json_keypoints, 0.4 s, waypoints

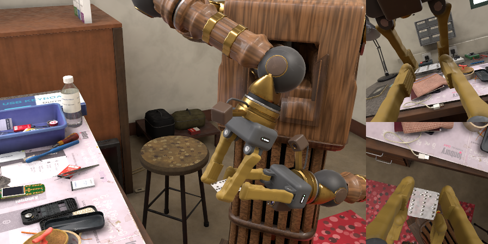R 521 -34 158, 36 -34 -87, -69 -72 0, 39. L 491 -5 148, 68 -67 31, -70 -71 -1, 39. Camera 1054 120 521, -84 -34 -41, -38 93 0
{"right": {"points": [478.6, 6.8, 262.0, 541.8, -13.0, 157.7, 501.1, -55.3, 157.6]}, "left": {"points": [409.7, 75.3, 110.7, 470.5, -25.8, 147.3, 511.5, 15.9, 147.7]}}

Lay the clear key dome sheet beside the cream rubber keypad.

{"right": {"points": [478.6, 7.1, 262.9, 539.8, -15.7, 159.0, 504.3, -52.1, 158.5]}, "left": {"points": [408.9, 75.9, 110.5, 464.3, -30.6, 147.2, 516.0, 21.9, 147.5]}}
